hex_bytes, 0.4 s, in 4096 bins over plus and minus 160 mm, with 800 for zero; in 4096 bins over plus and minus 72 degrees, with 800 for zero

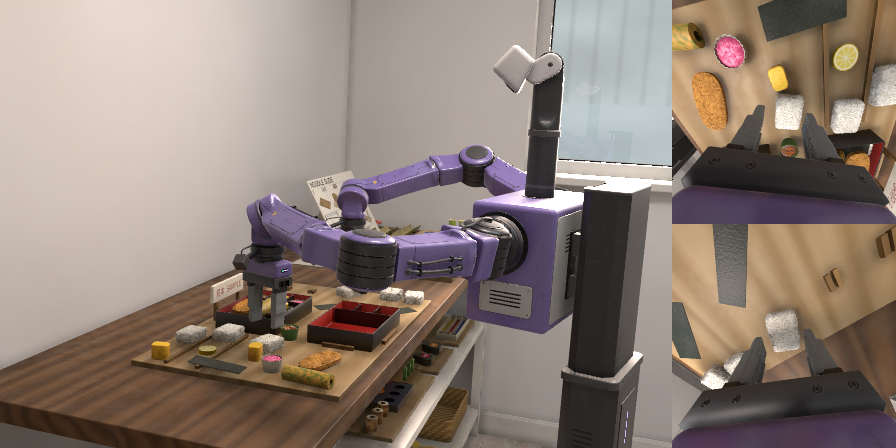R 57 475 1999, 0 100 0, -72 0 70, 54. L -123 457 1525, 0 100 0, -75 0 66, 53. Base. Camera 542, 1 17 99, 100 -4 0

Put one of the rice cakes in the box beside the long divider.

80C8098DE8018007E46CF8008008008008008006EA800800800
